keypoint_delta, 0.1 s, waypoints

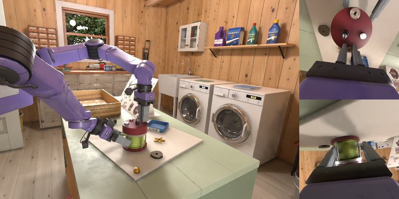R -102 343 681, 70 56 44, -53 0 85, 80. L -19 259 722, 0 100 0, -59 0 81, 18. Base. Camera 394, 1 23 97, 100 -4 0

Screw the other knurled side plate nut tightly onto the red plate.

R500500500495499507506499491 L500499500520501489478501510 B500500500
